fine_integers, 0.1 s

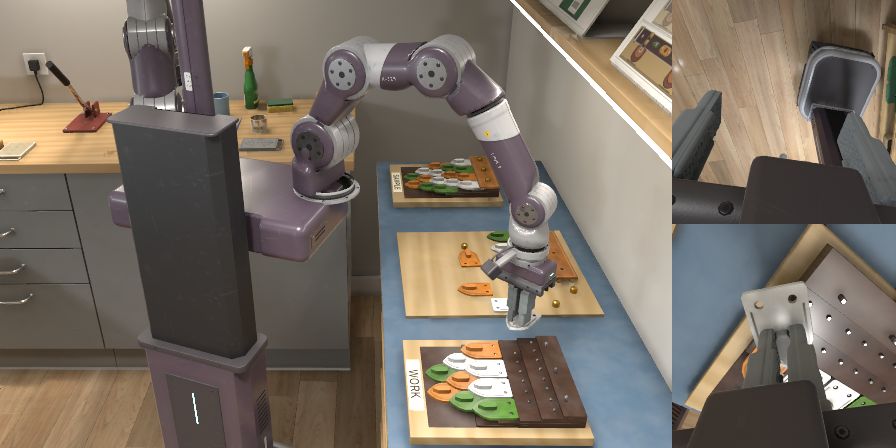R 6 -587 98, 1 1 -100, -38 -93 -1, 11. L 364 377 263, 0 0 -100, 0 -100 0, 94. Base. Camera -1066 -698 849, 81 35 -47, 39 -92 -3
626,-58694,9832,-30739,6060,-135,1091,36417,37732,26308,31403,-13,25,9400,0,0,0

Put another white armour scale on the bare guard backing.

-4576,-59125,9850,-29401,10790,-16,0,36423,37731,26307,31405,-13,33,9400,9,3,5
